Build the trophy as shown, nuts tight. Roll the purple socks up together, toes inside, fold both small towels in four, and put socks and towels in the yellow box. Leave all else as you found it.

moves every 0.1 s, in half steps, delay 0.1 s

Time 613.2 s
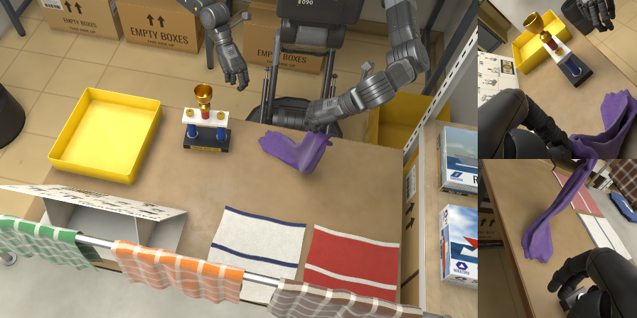C558 R499762492503600494549493413031t515524624i524570625m506570625r490540566l478539560e432709572 L554736425500600500598500479000t516460625i523455624m506451626r490457556l478458551e620718472

L517518479499492496500
L517518479499492496500
L517520479499494496500
L517520479497494496500
L515518481498494498500
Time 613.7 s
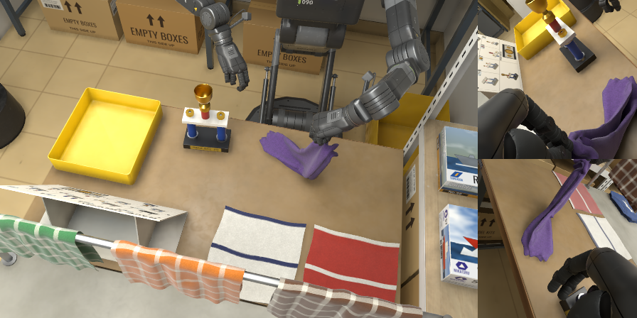C558 R499762492503600494549493413031t515524624i524570625m506570625r490540566l478539560e432709572 L558742419504600500599496485000t516460625i523455624m506451626r490457556l478458551e620717472

L517518481500494498500
L515516481499494496500
L514514484499494496500
L512512486498494498500
L510510488
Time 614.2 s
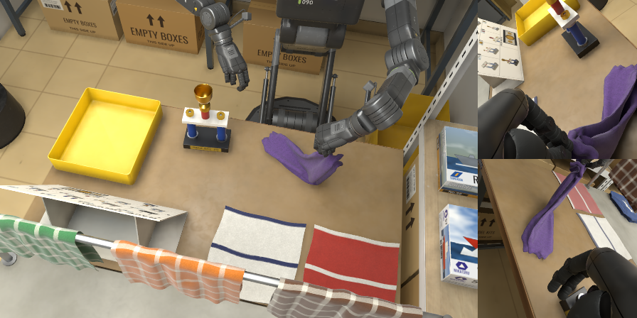C558 R499762492503600494549493413031t515524624i524570625m506570625r490540566l478539560e432709572 L561747414506600500599494490000t516460625i523455624m506451626r490457556l478458551e619717472

L511506492500496498500
L506502497
hold
L502498502
hold
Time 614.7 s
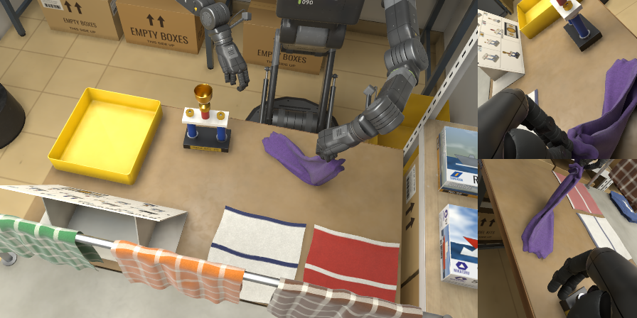C558 R499762492503600494549493413031t515524624i524570625m506570625r490540566l478539560e432709572 L563748412507600500599493492000t516460625i523455624m506451626r490457556l478458551e618717472

hold
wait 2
Le492508501
Le482514503
L500498502e476518504
Le474516504
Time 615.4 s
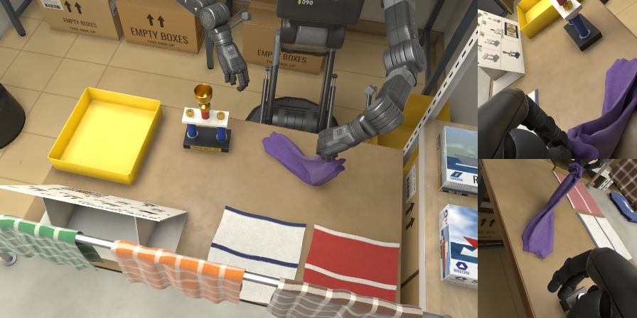C558 R499762492503600494549493413031t515524624i524570625m506570625r490540566l478539560e432709572 L563748412507600499599493492000t516460625i523455624m506451626r490457556l478458551e617718472

Le475516506
Le473514506
Le471512507
Le471510507
Le473506506
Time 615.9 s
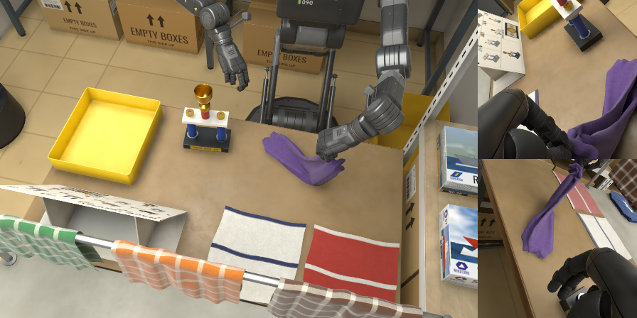C558 R499762492503600494549493413031t515524624i524570625m506570625r490540566l478539560e432709572 L563748412507600500599493492000t516460625i523455624m506451626r490457556l478458551e611722474

hold
hold
hold
hold
L508500501
L512506502500498500500
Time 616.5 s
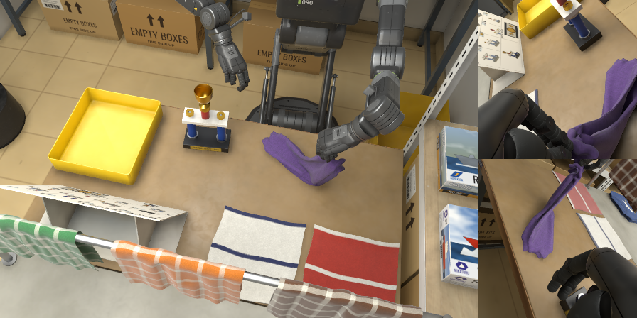C558 R499762492503600494549493413031t515524624i524570625m506570625r490540566l478539560e432709572 L563749412507600500599493492000t516460625i523455624m506451626r490457556l478458551e608723475

L520514501500496498500e518516501
L525518502499496496500e528518500
L529520502499496496500e532518499
L531522501500494498500e535520501
L531522501500494498500e535518501
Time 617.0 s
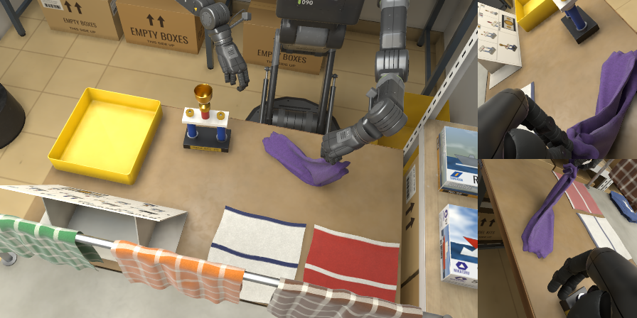C558 R499762492503600494549493413031t515524624i524570625m506570625r490540566l478539560e432709572 L567752412510600499599490495000t516460625i523455624m506451626r490457556l478458551e613727475

L531524501499494496500e535516503
L531524501499494496500e535514501
L529522502499494496500e535512503
L529524503501494496500e535512503
L529522505502494498500e531516505
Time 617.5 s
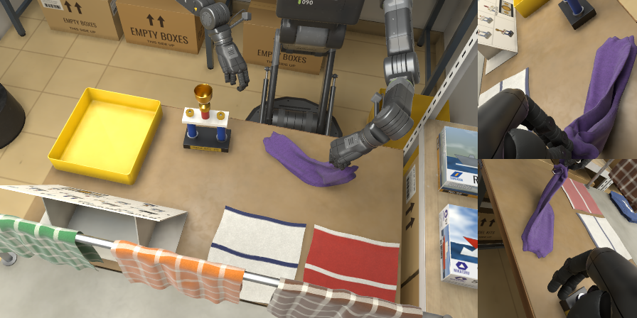C558 R499762492503600494549493413031t515524624i524570625m506570625r490540566l478539560e432709572 L574759412513599500599487500000t516460625i523455624m506450626r490457556l478458551e622731475

L530522509500494498500
L528522512499496496500
L527524514
L527524514501496496500
L527524514
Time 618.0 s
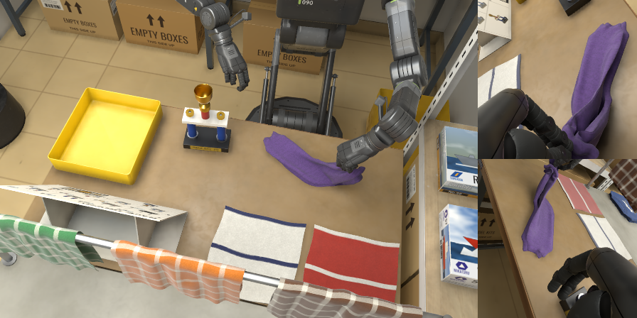C558 R499762492503600494549493413031t515524624i524570625m506570625r490540566l478539560e432709572 L581765414516599500599484504000t516460625i523455624m506450626r490457556l478458551e628736477

L527524514499496496500
L527522514499496496500
L527522514501496496500
L524520512
L522518511500498498500
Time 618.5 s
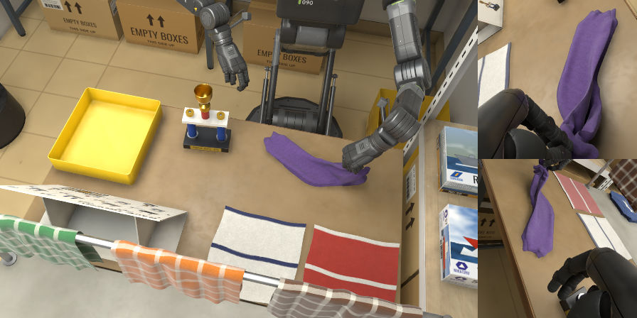C558 R499762492503600494549493413031t515524624i524570625m506570625r490540566l478539560e432709572 L587771417519598501598481508000t516460625i523455624m506450626r490457556l478458551e634742480

L515512508500498498500
L513510506
L509504505
hold
hold
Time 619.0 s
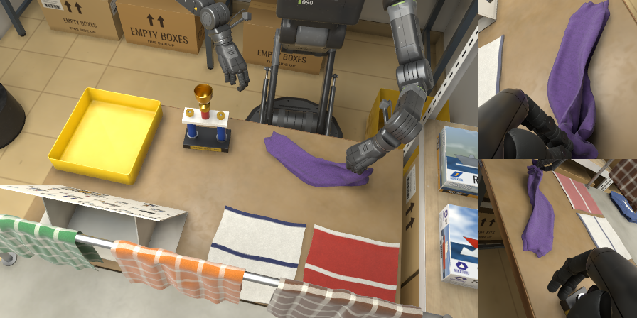C558 R499762492503600494549493413031t515524624i524570625m506570625r490540566l478539560e432709572 L591775419521598502597479509000t516460625i523455624m506450626r490457556l478458551e637745482

L502498502500498500500
hold
hold
hold
Le490504502
Le474514504
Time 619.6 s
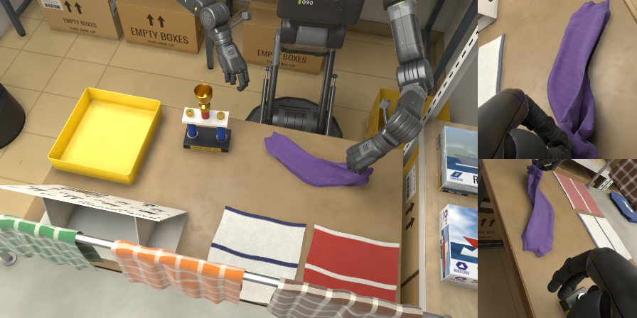C558 R499762492503600494549493413031t515524624i524570625m506570625r490540566l478539560e432709572 L591774419521598502597479510000t516460625i523455624m506450626r490457556l478458551e637745482

L500500500e461522506
Le455524507
Le453520508
L502496502e451516508
Le451512508
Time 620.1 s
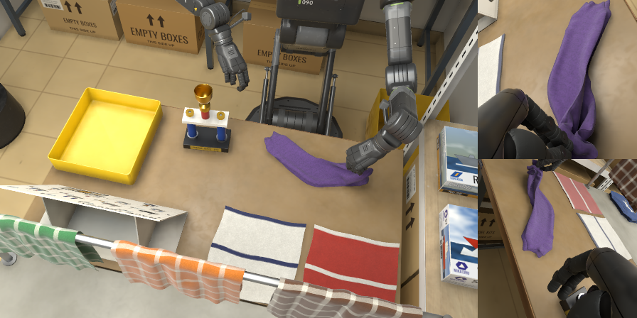C558 R499762492503600494549493413031t515524624i524570625m506570625r490540566l478539560e432709572 L591775418520598502597480510000t516460625i523455624m506450626r490457556l478458551e628749484

Le461508506
hold
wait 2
L502498502
L502500502
L505504505
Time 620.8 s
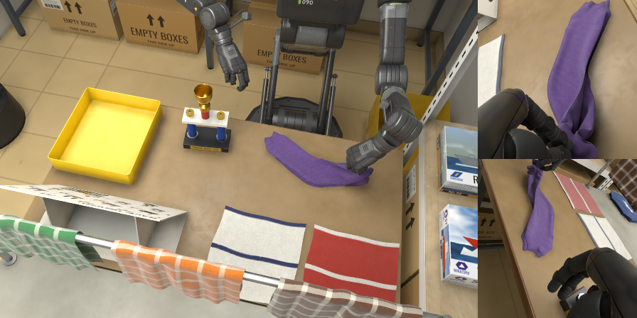C558 R499762492503600494549493413031t515524624i524570625m506570625r490540566l478539560e432709572 L591775419521598502597479510000t516460625i523455624m506450626r490457556l478458551e621751485

L509508509e513510506
L514516512500498500500e526516510
L517520516e534518513
L517524518500498500500e539520516
L517522518500498500500e539518516
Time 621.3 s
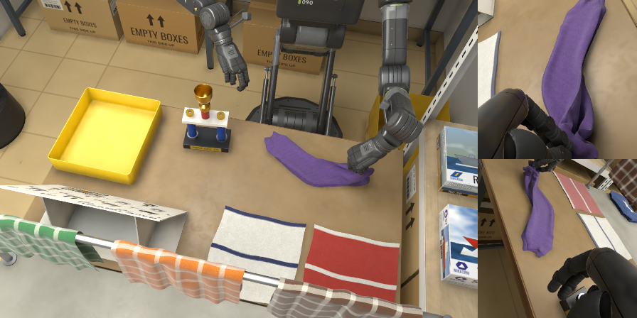C558 R499762492503600494549493413031t515524624i524570625m506570625r490540566l478539560e432709572 L593778421521598502597479510000t516460625i523455624m506450626r490457556l478458551e625754487

L517524520500496502500e537518516
L517522518e529518518
L517524518500496502500
L517524516500496502500
L516522514499496504500
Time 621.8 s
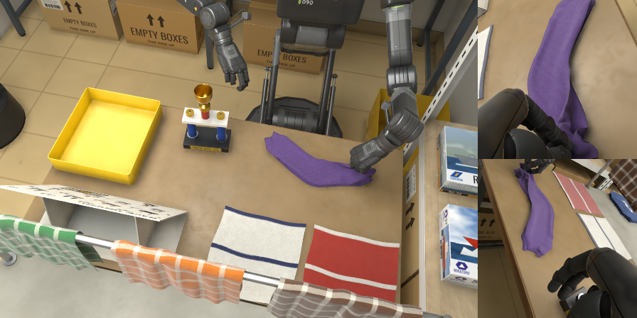C558 R499762492503600494549493413031t515524624i524570625m506570625r490540566l478539560e432709572 L597784425520598503597479513000t516460625i523455624m506450626r490457556l478458551e633759491

L516520512499496504500
L512514510499496504500
L507510507
hold
hold
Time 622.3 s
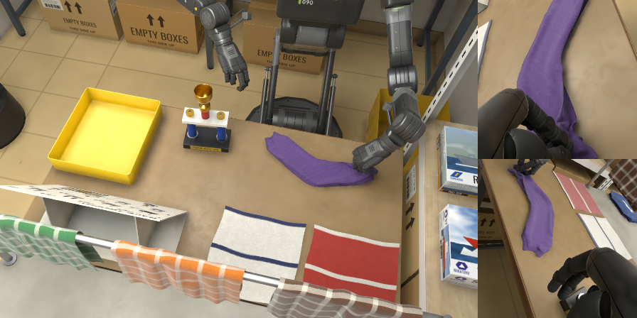C558 R499762492503600494549493413031t515524624i524570625m506570625r490540566l478539560e432709572 L599789427517598502597482516000t516460625i523455624m506450626r490457556l478458551e636763495

hold
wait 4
L504498501t503468484i497509495m498516490
L504494501t501483492i500498500m500504495r500502502l501501502
L506492501t500505499i500484502m500488499r500502507l501501503
L506490501t498518501i499479502m500483500l500501505
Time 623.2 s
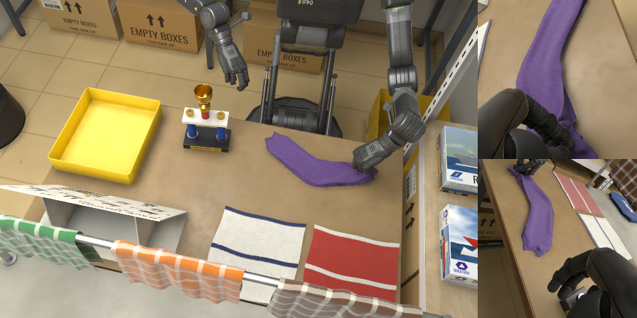C558 R499762492503600494549493413031t515524624i524570625m506570625r490540566l478539560e432709572 L600788428518598502597482516000t517458624i525452625m507448626r490458557l478459552e636763495

L508488501t498522501i500481501m499482500r500501504l500501504
L508486501t499514500i499483499m500489500r500500502
L508482501t500504499i499493499m500496499r500500502l500500502
L509482503i499499500l500500502
L506486501m500501500r500500502
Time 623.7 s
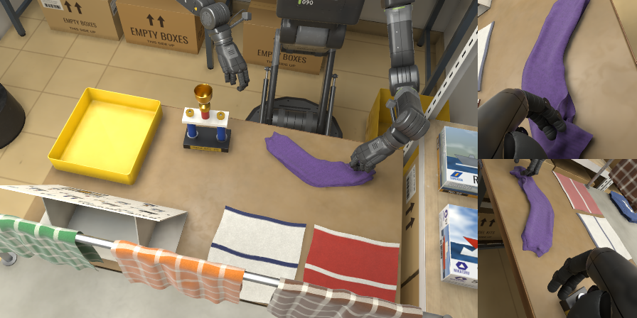C558 R499762492503600494549493413031t515524624i524570625m506570625r490540566l478539560e432709572 L601785428518598502597482516033t515477624i524428625m506429625r490459564l478460557e637762494

L504494501r500500502
Ll501500501
hold
Ll501501501
R506500497t500501500m500499500 L502496500
R514504488500496500500t500506499i500498500m500497499r500500499l500500499 L502492502
R524510476500494500500t500502500m500498500r499500500l501500500 L502490502500498500500
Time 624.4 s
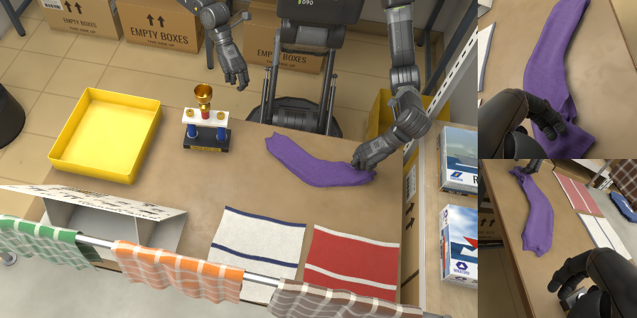C558 R499762492503600494549493413030t515524624i524570625m506570625r490540566l478539560e432709572 L602784428518598502597482516032t515477624i523430626m506430625r490459566l479461560e637762494

R533516466500492500500t500504500m500498500 L504488501
R536520460500492502500t501509498i499496499m500496499r500500498l500500498 L504488499
R536520460502492502500t500498500i500499500m500501500r501500500l500500501e509526432 L504488501
R538518459500490500500r500500501l500500501 L502488502502500498500
R538516461500490500500r500500501 L502486502502498498500
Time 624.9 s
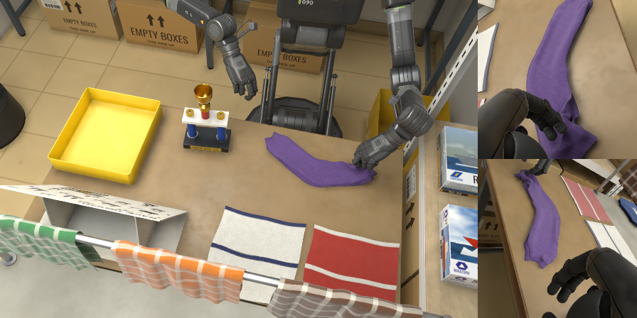C558 R506767483503600495555494417019t516532623i523566625m506565624r490540565l479539559e433716558 L602782428518598503597482517032t515477624i523430626m506430625r490459566l479461560e638761494

R538518461500490502500 L502484502e513492494
R536518462500492502500 L505484503e519490495
R538518459500492500500 L505482503500498498500e519488495
R536518462500492500500 L505482503e515488496
R536522462500492500500 L503482504e515488495
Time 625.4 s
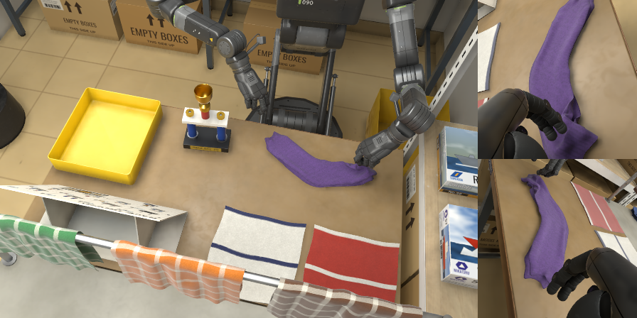C558 R515771473503600496561495421027t515526624i524567625m506568625r490540566l479539560e437722543 L603778428519598504596480518032t515477624i523430626m506430625r490459566l479461560e640759492

R534522462498492500500 L505484503e515488496
R534524462498494500500 L503486504500498500500e515488494
R535524464498494500500 L502490502e514490496
R535524466500494500500 L502492502e514490496
R533522464500494500500 L502492502e514490496
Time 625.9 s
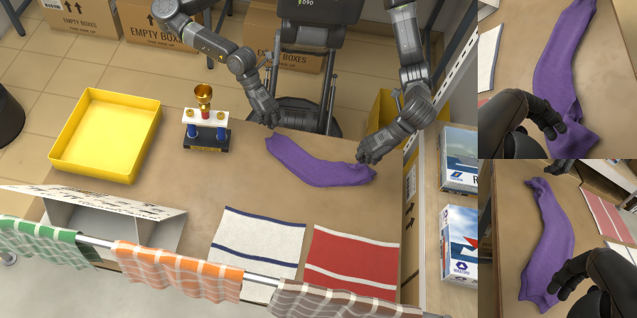C558 R524778463503600496566495425027t515526624i524567625m506568625r490540566l479539560e444727531 L603775428520598504596480519032t515477624i523430626m506430625r490459566l479461560e644756491

R527520469 L503492504e510492496
R521514478498498500500 L503492504500500498500e506494497
R513508490498498500500 L501492504
hold
hold
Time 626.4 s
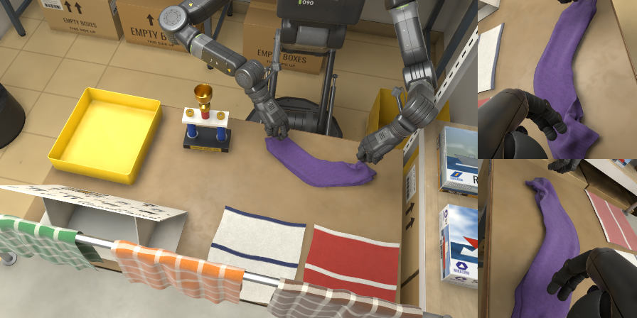C558 R530783456503600496569495428027t515526624i524567625m506568625r490540566l479539560e450731523 L604774429521598504596479519032t515477624i523430626m506430625r490459566l479461560e646754491

hold
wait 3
R498498502 L498498502
hold
hold
hold
